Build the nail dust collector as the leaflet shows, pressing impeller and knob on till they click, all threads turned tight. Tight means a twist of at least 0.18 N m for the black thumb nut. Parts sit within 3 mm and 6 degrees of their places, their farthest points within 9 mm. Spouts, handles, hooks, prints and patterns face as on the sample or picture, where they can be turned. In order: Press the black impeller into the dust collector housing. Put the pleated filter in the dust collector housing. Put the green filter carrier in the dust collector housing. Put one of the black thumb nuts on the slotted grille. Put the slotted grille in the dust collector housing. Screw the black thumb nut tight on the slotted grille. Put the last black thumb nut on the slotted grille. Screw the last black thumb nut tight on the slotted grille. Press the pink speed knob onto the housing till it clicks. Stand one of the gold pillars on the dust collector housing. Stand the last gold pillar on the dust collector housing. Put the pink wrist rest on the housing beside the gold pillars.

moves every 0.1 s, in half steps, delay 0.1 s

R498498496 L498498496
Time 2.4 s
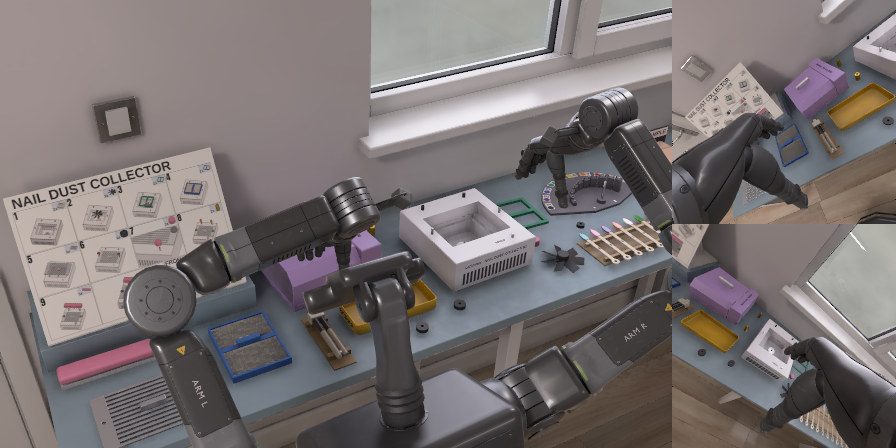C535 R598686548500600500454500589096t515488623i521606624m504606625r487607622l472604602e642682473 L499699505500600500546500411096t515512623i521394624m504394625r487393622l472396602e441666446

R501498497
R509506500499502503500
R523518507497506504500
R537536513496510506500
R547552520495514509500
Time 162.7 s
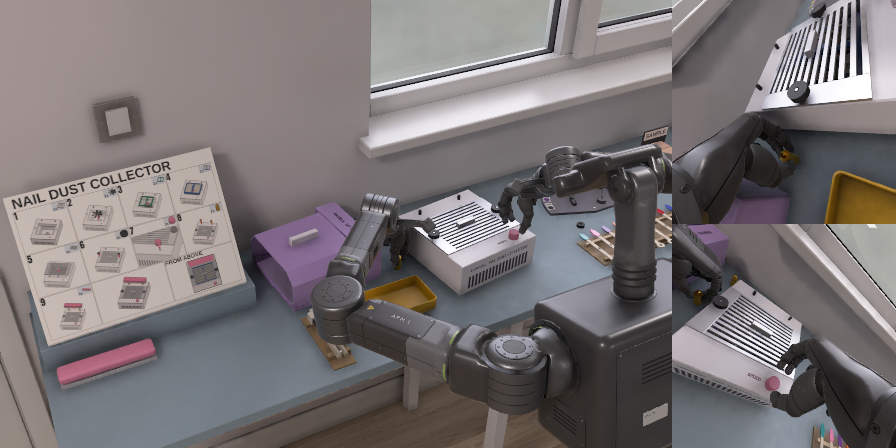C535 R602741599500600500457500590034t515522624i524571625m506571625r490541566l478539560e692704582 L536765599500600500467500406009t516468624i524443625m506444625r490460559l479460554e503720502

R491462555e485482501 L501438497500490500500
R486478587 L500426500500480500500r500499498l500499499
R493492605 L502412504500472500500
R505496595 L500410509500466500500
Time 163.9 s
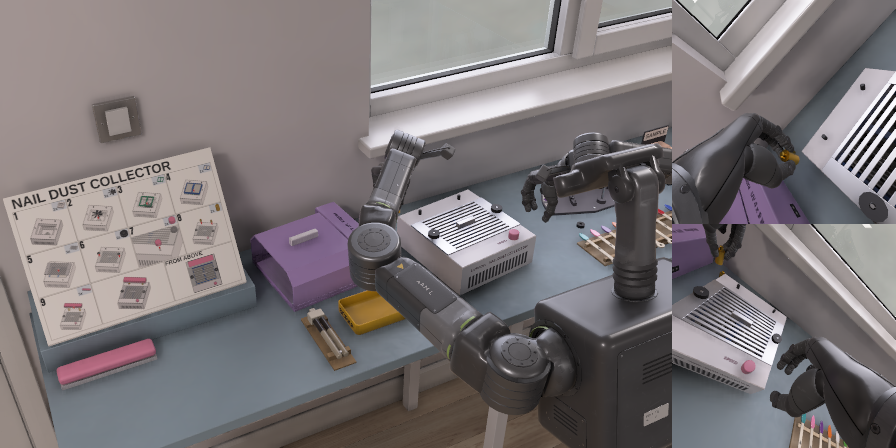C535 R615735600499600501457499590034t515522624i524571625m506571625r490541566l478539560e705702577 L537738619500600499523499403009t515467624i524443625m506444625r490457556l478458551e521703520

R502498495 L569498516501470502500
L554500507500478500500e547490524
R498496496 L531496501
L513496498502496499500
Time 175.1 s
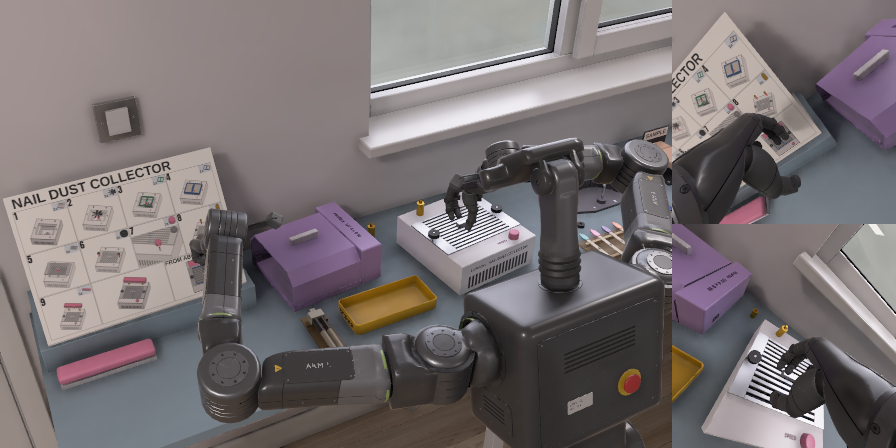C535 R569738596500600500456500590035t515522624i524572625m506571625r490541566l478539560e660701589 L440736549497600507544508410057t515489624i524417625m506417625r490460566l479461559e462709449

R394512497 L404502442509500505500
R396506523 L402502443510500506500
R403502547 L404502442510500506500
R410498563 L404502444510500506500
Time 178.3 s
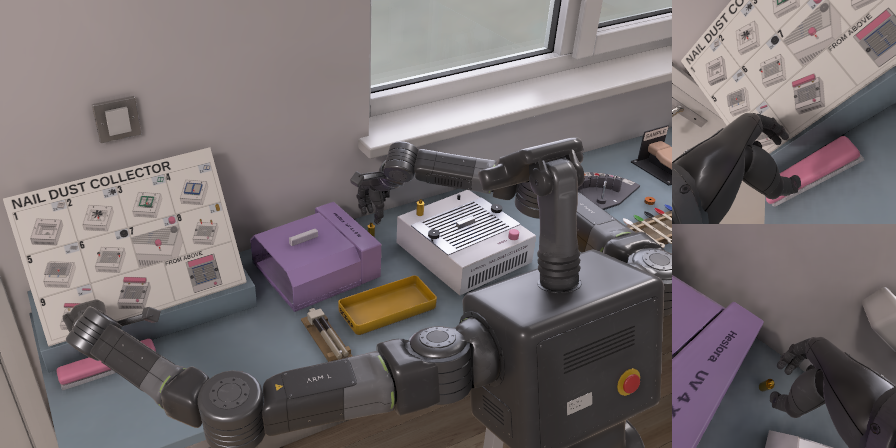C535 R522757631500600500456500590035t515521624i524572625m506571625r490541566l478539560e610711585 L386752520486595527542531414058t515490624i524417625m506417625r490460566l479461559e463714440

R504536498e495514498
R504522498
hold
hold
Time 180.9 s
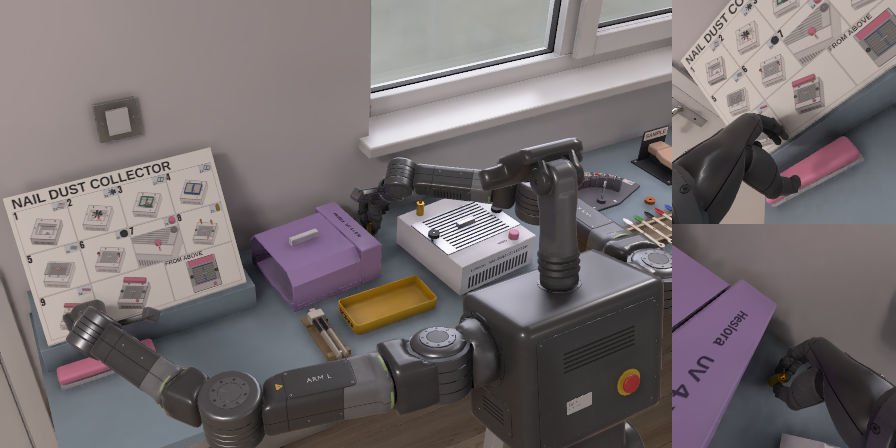C535 R522765631500600500456500590009t515535624i524561625m507556625r490540560l479539555e610715585 L386752520486595528541531414058t515490624i524417625m506417625r490460566l479461559e463714440

R503468496
R500448487
R497436466r499501498l500501498
R495430443
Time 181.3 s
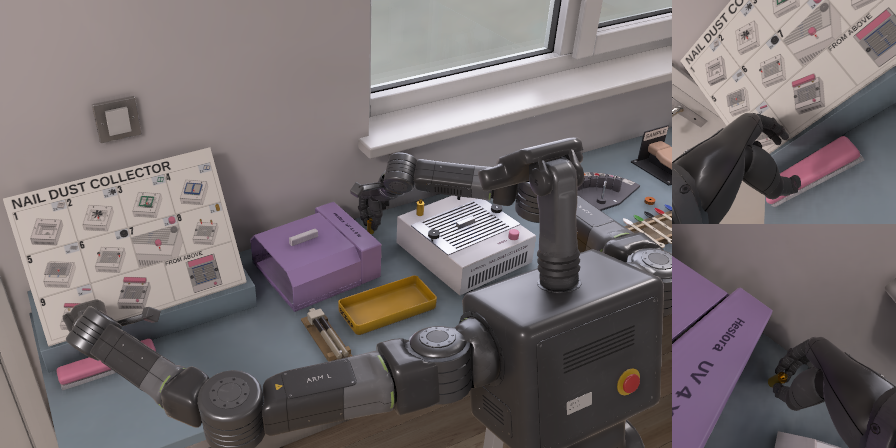C535 R522761630500600500456500590009t515535624i524561625m507556625r490541558l479540553e610713585 L386752520486595527542531414058t515490624i524417625m506417625r490460566l479461559e463714440

R493424426
R504422416e509452500
R523426414
R552440418
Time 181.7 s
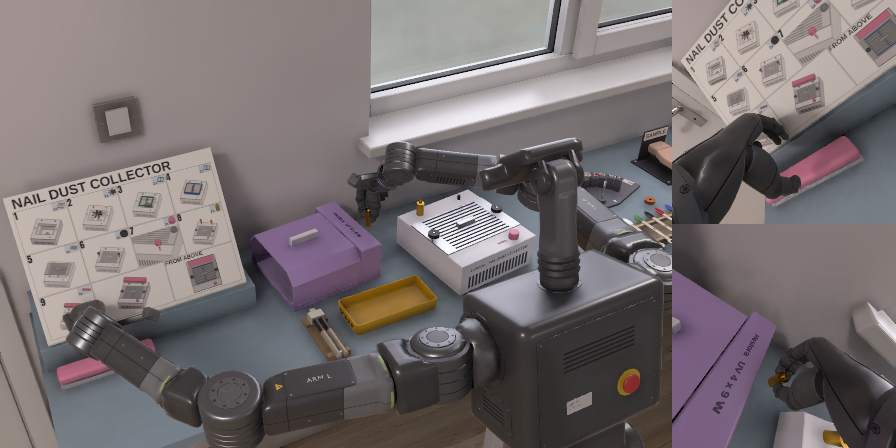C535 R521747617500600500456500590009t515535624i524561625m507556625r490542556l478541551e611705585 L386752520486595527542531414058t515490624i524417625m506417625r490460566l479461559e463715440

R576456426
R595472435
R605480441e586486519
R608486444e587486514
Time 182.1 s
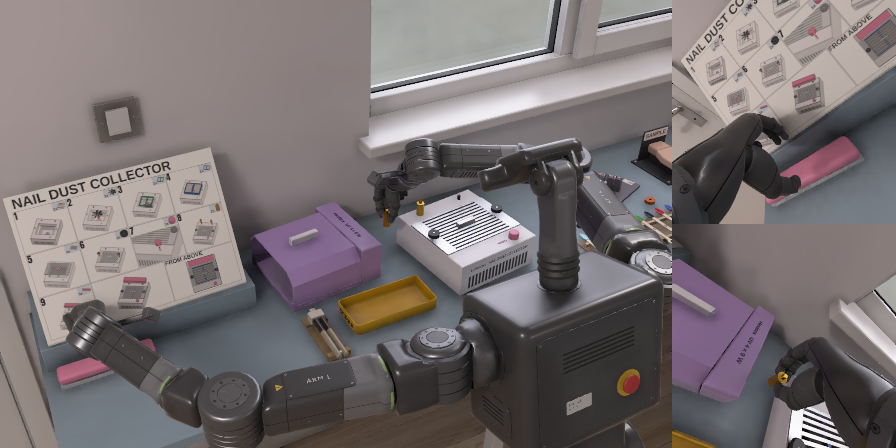C535 R533738603499600501456499590009t515535624i524561625m507556625r490542556l478541551e623700588 L386752520486595528542531414058t515490624i524417625m506417625r490460566l479461559e463715440

R607486446
R608488453
R611488467
R605490501
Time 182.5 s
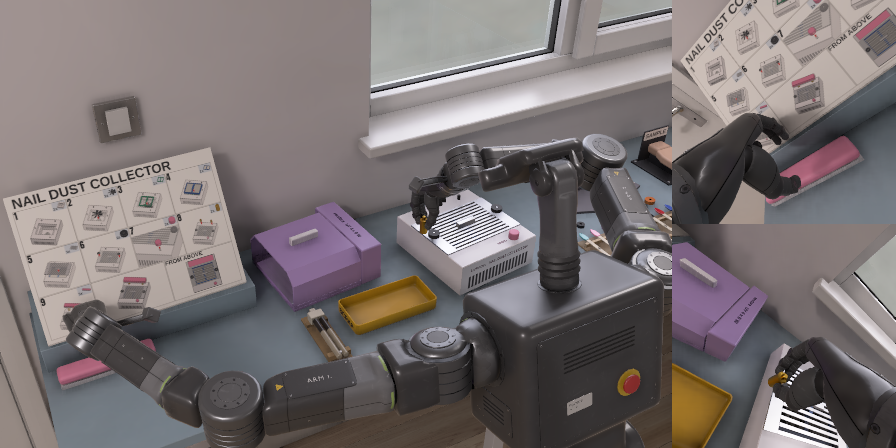C535 R553735592499600501456499590009t515535624i524561625m507556625r490542556l478541551e641698590 L386752520486595527541531414058t515490624i524417625m506417625r490460566l479461559e463715440

R592494545e596506492
R566498583
R546500605
R530502614
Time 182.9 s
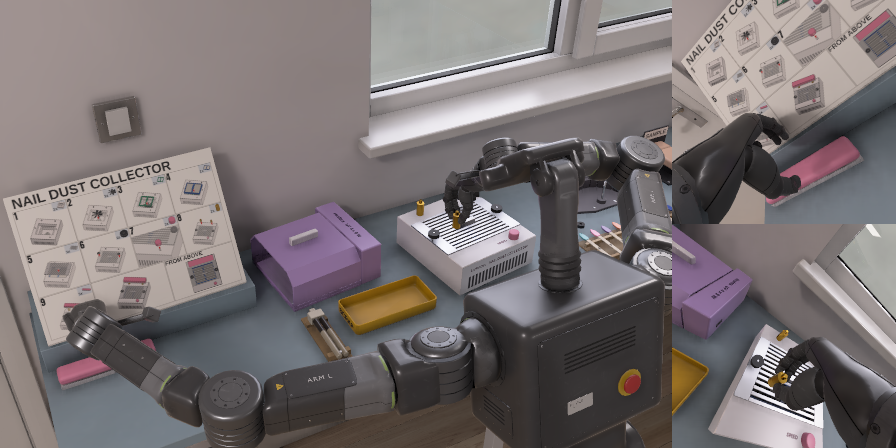C535 R570734598500600500456500590009t515535624i524561625m507556625r490542556l478541551e659699589 L386752520486595528541531414058t515490624i524417625m506417625r490460566l479461559e463715440

R524502615
R524500615
R526500614
R523500613e496506502
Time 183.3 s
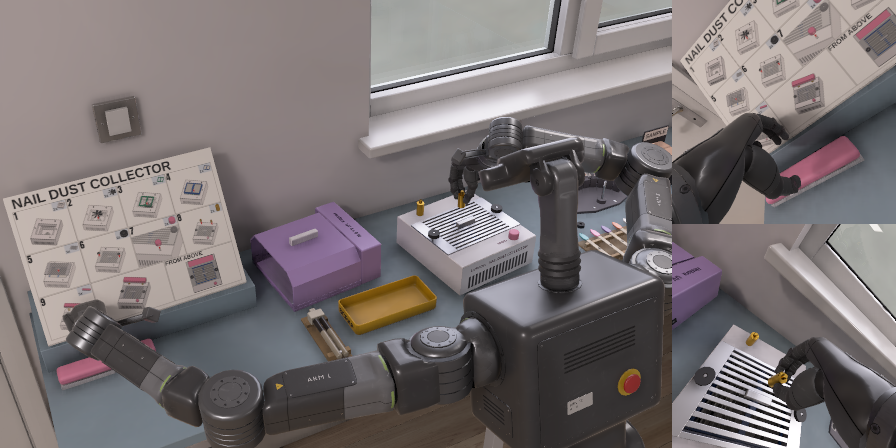C535 R575735620500600499456501590009t515535624i524561625m507556625r490542556l478541551e664703588 L386752520486595527542531414058t515490624i524417625m506417625r490460566l479461559e463715440

R521502610e488504503
R510508582e480502505
R491514533
R482514495
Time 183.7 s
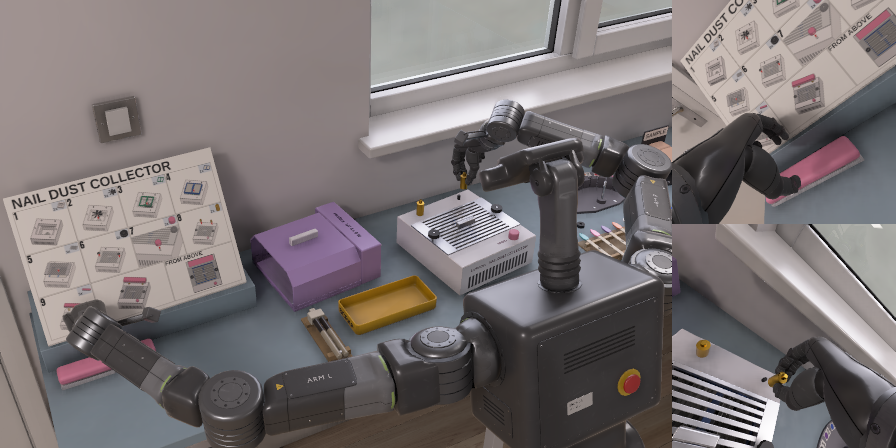C535 R579736641500600499456501590009t515535624i524561625m507556625r490542556l478541551e662704589 L386752520486595527542531414058t515490624i524417625m506417625r490460566l479461559e463715440

hold
hold
hold
hold
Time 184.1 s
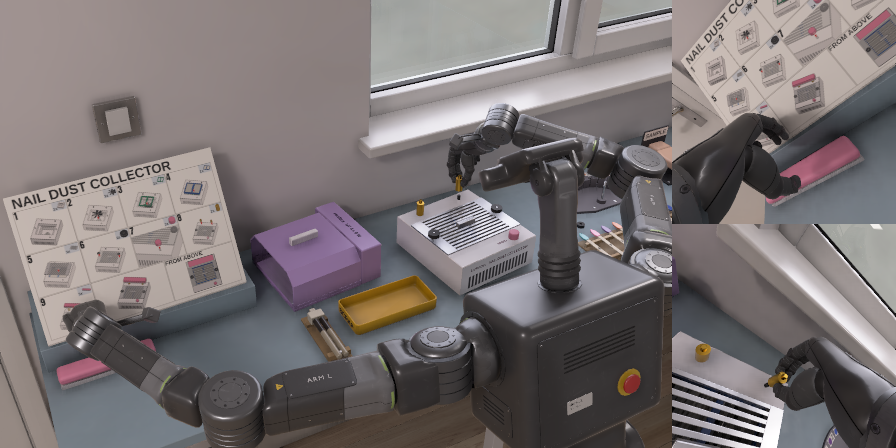C535 R577738640500600500456500590009t515535624i524561625m507556625r490542556l478541551e660705589 L386752520486595527542531414058t515490624i524417625m506417625r490460566l479461559e463715440

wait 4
R503510496507500501500t500515495i499491497m499492496r500501499l500501500
R504520494511500504500
R505524493510500502500
R505516497
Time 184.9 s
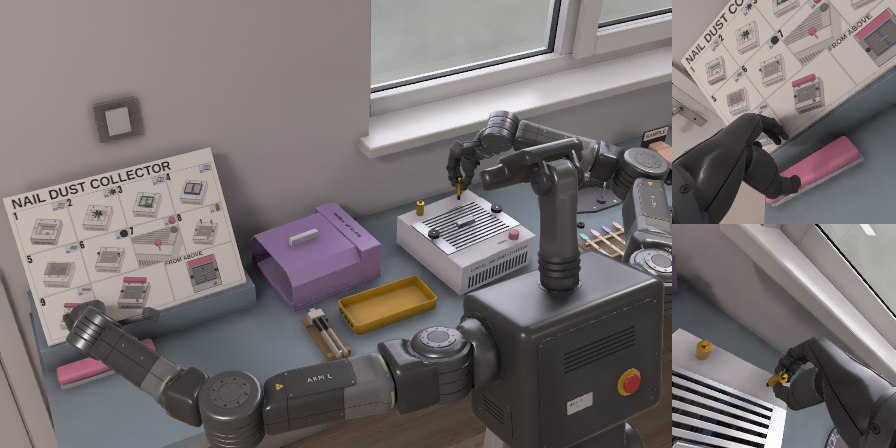C535 R577740640499600504456496590008t515535624i524561625m506556625r490543556l478542551e662706589 L386752520486595527542531414058t515490624i524417625m506417625r490460566l479461559e463715440

R502514499
R502512499
R502510499
hold
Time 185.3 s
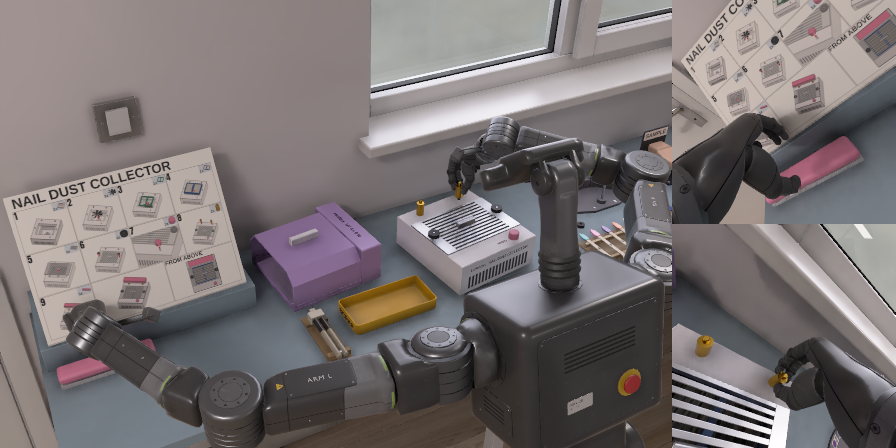C535 R577743640499600506456495590008t515535624i524561625m506555624r490543556l478542551e663707589 L386752520486595528541531414058t515490624i524417625m506417625r490460566l479461559e463715440

Rm500494497
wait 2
R502510499
R502518499
R502522499
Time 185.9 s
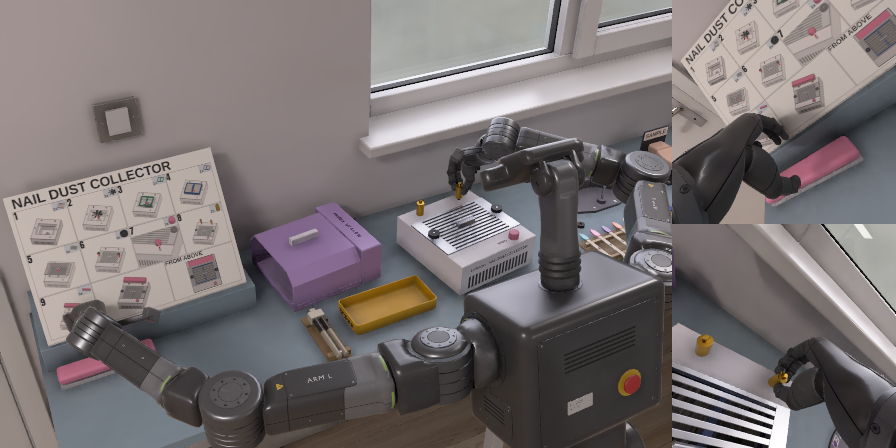C535 R577743640499600506456494590008t515535624i525561625m506555624r490543556l478542551e663708589 L386752520486595527542531414058t515490624i524417625m506417625r490460566l479461559e463715440

R502524499
R504520498
hold
Rt505514495i498491497m500497499
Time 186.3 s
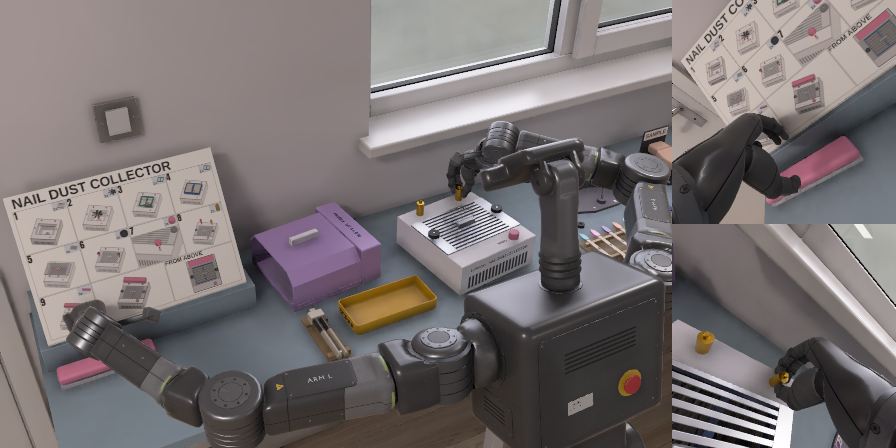C535 R577746640499600506457494590006t512536623i524560625m506554623r490543556l478542551e663709589 L386752520486595528541531414058t515490624i524417625m506417625r490460566l479461559e463715440

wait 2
R501504497t503507498i499495498m500499499
R501500497t499500500i500499500m500499500
R501498497t500499500i500501500m500501500
Rt500498500i500501500m500502500
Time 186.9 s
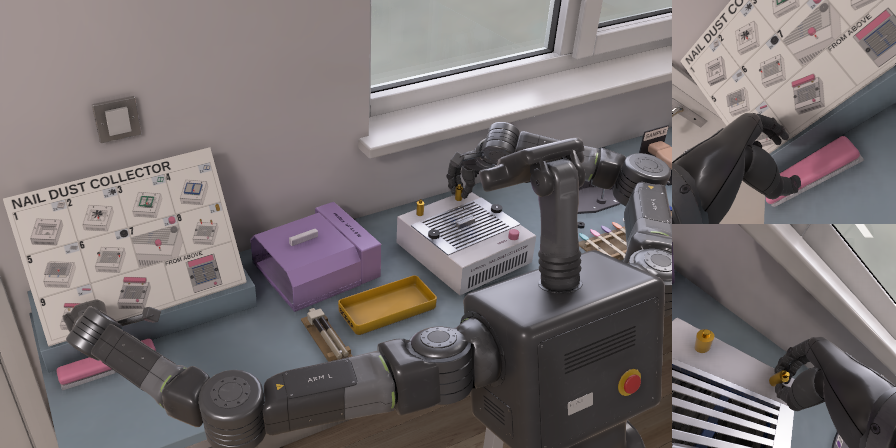C535 R577746640499600506457495590007t512535623i525562625m506554623r490543556l478542551e663709589 L386752520486595527542531414058t515490624i524417625m506417625r490460566l479461559e463715440

Rt500498500i500502500m500503500
Rt500497500i500502500m500503500
Rt501491501i500509500m500514501r500500503l501498502
Rt502491501i499508500m500517502r500499503l500499503
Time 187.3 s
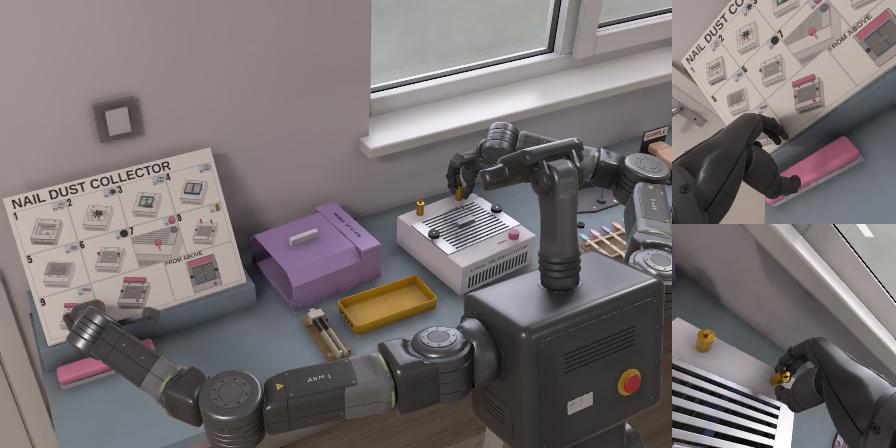C535 R577746640499600505456495590013t512532623i525564625m506557623r490543556l478542551e663709589 L386752520486595528542531414058t515490624i524417625m506417625r490460566l479461559e463715440

Rt503493501i499505500m500517502r500498507l501498505
Rt502496500m500505501r500499504l500499503
Rm500499500
Rr500500502l500500502
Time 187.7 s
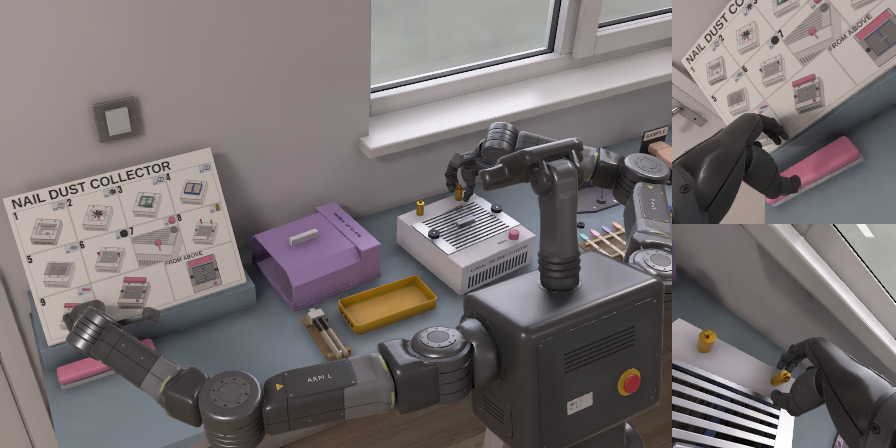C535 R577746640499600505456495590033t514524624i524571625m506573625r490541562l478540556e663709589 L386752520486595528542531414058t515490624i524417625m506417625r490460566l479461559e463715440

Rm500498500
Rr500500502
R503500501r500500502l501500502
Rr500500502
hold
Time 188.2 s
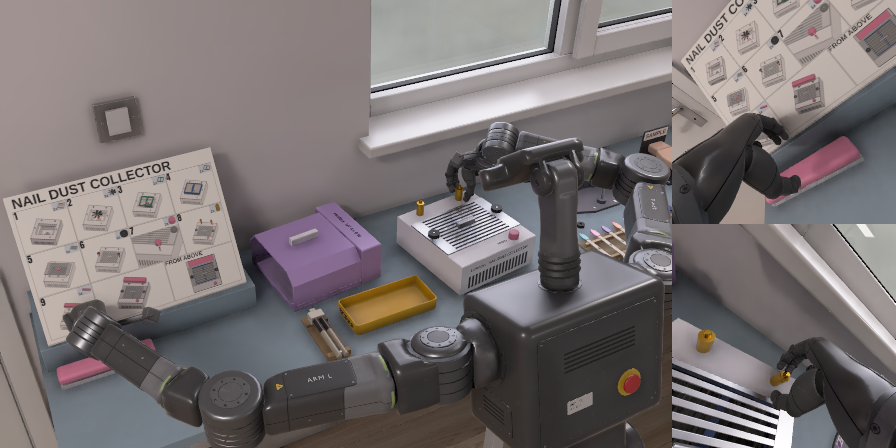C535 R577746640499600505456495590032t515523624i524571625m506570625r490541564l478540558e663709589 L386752520486595528542531414058t515490624i524417625m506417625r490460566l479461559e463715440

Rr500499501l500499501
hold
L505506496
L506522490503500501500
L509538487
